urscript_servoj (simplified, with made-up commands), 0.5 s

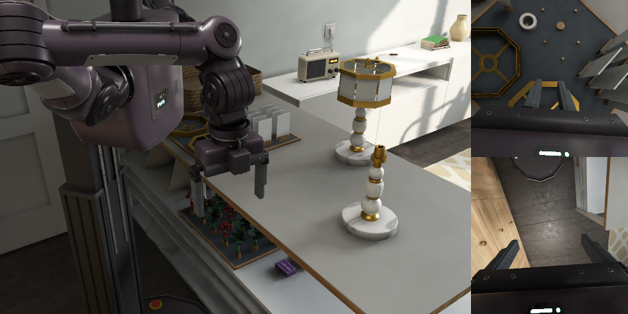R joints 158 54 -143 125 -78 33 -170, 383 -278 1121, 0 0 -100, 69 72 0, 110. L joints 64 136 -125 111 -19 -23 -33, 25 659 853, 0 47 -88, 100 1 1, 26. Torso joints 766. Base. Camera 614 -947 1594, -27 83 -48, 95 31 -1
right: servoj([2.7588, 0.9484, -2.4880, 2.1740, -1.3628, 0.5701, -2.9625])
right: rq_move(0)
left: servoj([1.1158, 2.3679, -2.1806, 1.9347, -0.3313, -0.3972, -0.5720])
left: rq_move(194)
set_torso([0.766])
set_base([0.000, 0.000, 0.0000])

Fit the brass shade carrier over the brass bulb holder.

right: servoj([2.7559, 0.9492, -2.4898, 2.1744, -1.3607, 0.5665, -2.9622])
left: servoj([1.2507, 2.2276, -2.4588, 1.5699, -0.1725, -0.2587, -0.5195])
set_torso([0.767])
set_base([0.000, 0.000, -0.0001])
